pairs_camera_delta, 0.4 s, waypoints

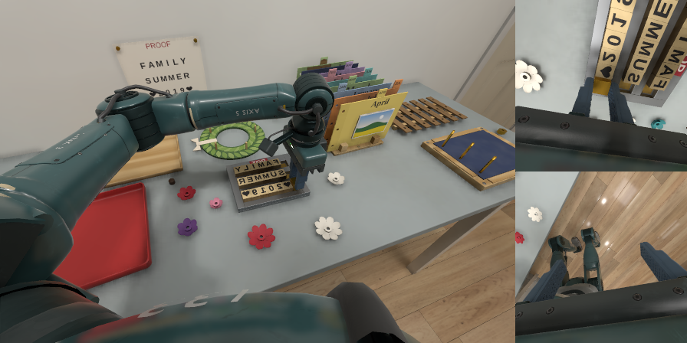R 355 6 138, 0 70 71, 93 26 -25, 110. L 92 18 537, 0 69 72, -28 -69 67, 23. Base. Head 21 46. Camera 1238, 0 -70 -71

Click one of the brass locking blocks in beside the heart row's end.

R: position x=+0 y=+0 z=+0 | L: position x=+0 y=+5 z=+5 grip=-23 | base forward=+0 left=+0 turn_left=+0.0 | head pan=-0.1 tilt=-0.1
